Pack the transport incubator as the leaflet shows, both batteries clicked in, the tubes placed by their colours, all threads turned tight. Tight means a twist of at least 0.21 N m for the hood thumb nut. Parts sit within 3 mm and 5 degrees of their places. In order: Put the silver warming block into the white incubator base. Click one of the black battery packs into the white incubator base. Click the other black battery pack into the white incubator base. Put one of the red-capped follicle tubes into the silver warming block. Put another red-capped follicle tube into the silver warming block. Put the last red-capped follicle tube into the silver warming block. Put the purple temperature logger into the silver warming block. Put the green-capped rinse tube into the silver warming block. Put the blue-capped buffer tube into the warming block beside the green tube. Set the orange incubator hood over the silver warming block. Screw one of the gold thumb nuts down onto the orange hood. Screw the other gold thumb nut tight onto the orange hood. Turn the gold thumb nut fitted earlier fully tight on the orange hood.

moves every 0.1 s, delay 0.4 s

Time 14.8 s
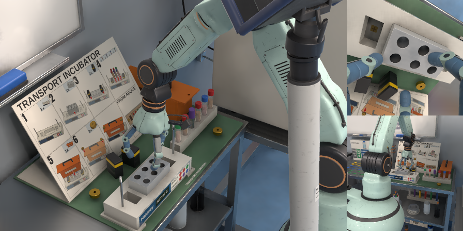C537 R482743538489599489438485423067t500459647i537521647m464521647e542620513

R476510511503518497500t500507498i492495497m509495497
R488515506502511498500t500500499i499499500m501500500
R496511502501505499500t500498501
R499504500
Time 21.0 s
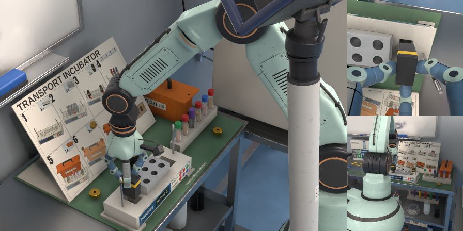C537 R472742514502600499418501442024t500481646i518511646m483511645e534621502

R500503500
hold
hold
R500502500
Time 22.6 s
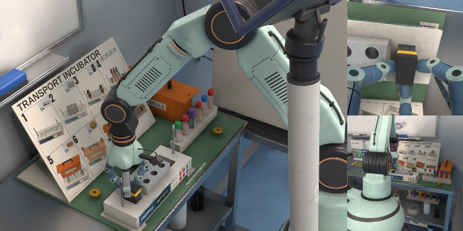C537 R472748514503600497418501443031t500478646i522513646m480512646e530624504

R501483500t500503501i496497500m503497501
R504485497502495502500t500510501i490494500m508494501
R507491495503491503500t500511500m509494500
R505496496501494502500t500505500i495497500m505497500
Rt500512494i485491492m516491491
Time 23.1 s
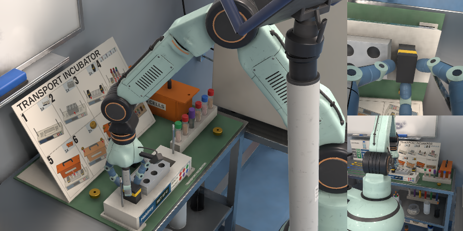C537 R472746514503600497418501443033t500476646i522513646m480513646e531623503

R500501501500500500500t500503500i496498500m503498500
Rt500507497i491495495m509495495
R500500500t500508496i490494493m511494493
Rt500501500i498499499m502499499
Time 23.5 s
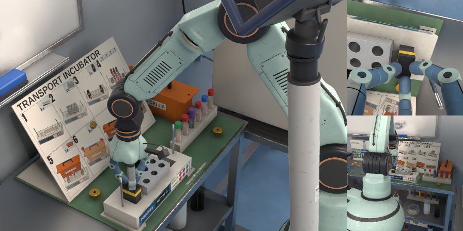C537 R474742513500600500423500437013t500486646i513507646m488507646e536619501

Rt500498501i501501501m499501501
R500504500
R500507500t500498501i502502502m498502502
R500508500t500505498i495497497m506497497
R500509500t500511495i487493492m513493492
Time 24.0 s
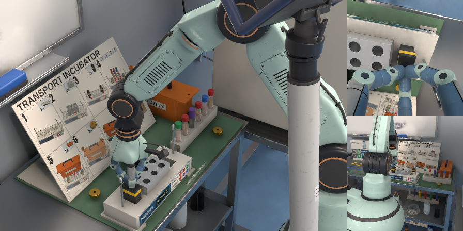C537 R474743513500600500423500437001t500491645i507504644m493504644e536620501

R500510500t500511494i485492490m515491490
R499512499t500508496i488493492m512493492
R499514499t500507497i489494493m511493493
R499512499t500506497i490494494m510494493
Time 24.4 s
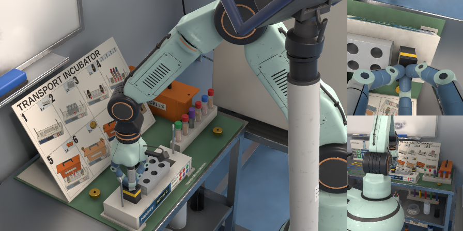C537 R474745513500600500423500437000t500493644i507504644m494504644e534621502

R499509499i490495494m510494494
R499508499i491495494m509495494
hold
Rt500507497i490495494m510494494
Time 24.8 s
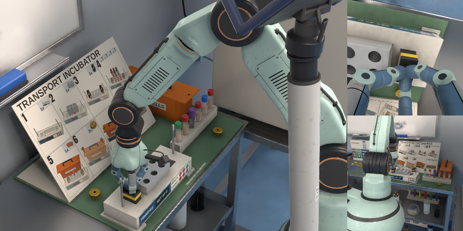C537 R474748513500600500423500437000t500493643i506503644m495503644e533622502

Rt500508497i489494493m511493493
Rt500508496i488493492m512493492
R499506499
R499496499
R499485500
R502479509500501501500t500508496i488494493
R505482520499503502500i489494493m511493493
R503489533498506502500t500501499i496498497m504497497
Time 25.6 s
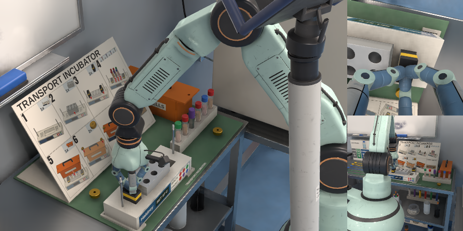C537 R474748513500600500423500437000t500493643i506503643m495503643e533622502

R499493545499508502500t500488502i509506501m491505501
R496497550499509502500t500479503i518511503m482511503
R494498551499509502500t500481503i518511503m482511503
R493499551499509502500i512507502
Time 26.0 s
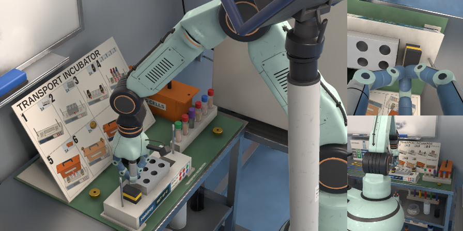C537 R475741519498600499421498439000t500493644i506503644m494503644e538619504

R492501550499509502500t500496500
R493504546498509502500
R494506540498509502500
R495511527499506502500
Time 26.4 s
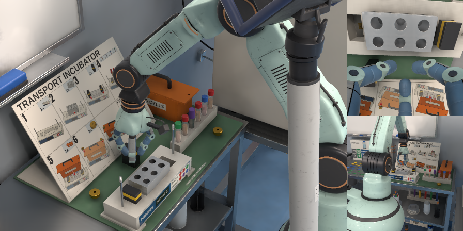C537 R474739538495600497414495449031t500475647i520512646m481511646e538621511

R496515514500504501500
R498511505
hold
hold
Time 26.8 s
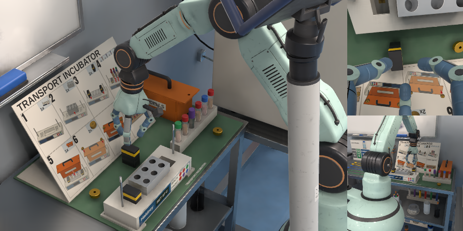C537 R470741559492600495408490462042t500471647i525514646m475515647e534630522

hold
R500505500
R499512500
R499520500
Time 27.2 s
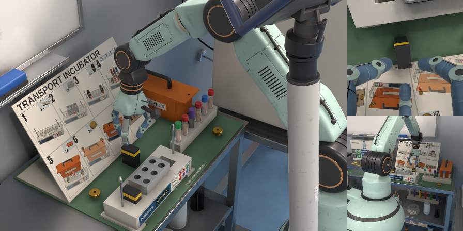C537 R469745561491599495407490465042t500471647i525514646m475515647e533632524

R499525500
R500520500
R500512500
R500505500
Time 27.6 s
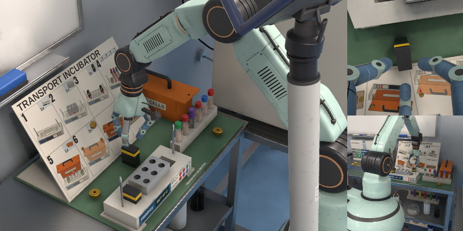C537 R469747561491599495407490465042t500471647i525514646m475515647e532633524

hold
hold
Rt500505500i496498500m504497500
hold
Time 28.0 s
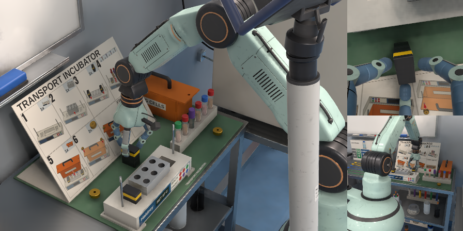C537 R469755561491599495407490464042t500471647i525514646m475515647e529637526

Rt500505500i496498500m505497500
Rt500505500i496498500m505497500
Rt500505500i496498500m501500500
Rt500499500i496497500
Rt500506497i493495497m509494496
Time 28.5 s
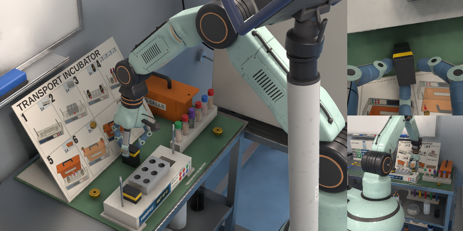C537 R469756561491599495407490464035t500475647i523513647m478513647e529637526

Rt500518491i480488488m524486487
Rt500524488i474485482m530483481
Ri474485483m527485483
hold
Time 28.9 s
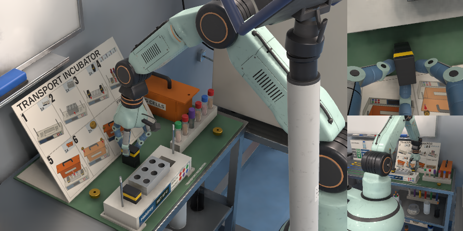C537 R469756561491599495407490464031t500476647i519511647m479513647e529637526

hold
R501490500
R502479500
R507470499501500499500
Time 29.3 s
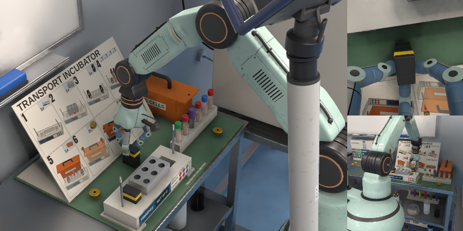C537 R469756561491599495407490464025t500479646i518511646m482510646e529637526

R513467497501500497500t500523488i473484482m528485482
R521465492501500496500t500525486i470482478m531483478
R528467488501500497500t500528483i468480474m534482474
R532473483501500498500t500529483i466479473m535481473
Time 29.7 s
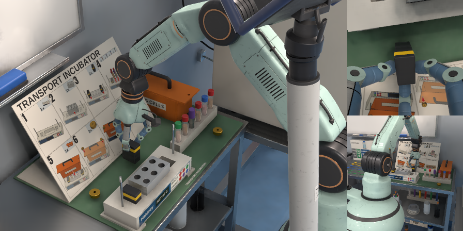C537 R470750561491600495407490464025t500479646i518511646m482510646e531635525

R532480480
R528490481
R524499484
R519507491499500499500
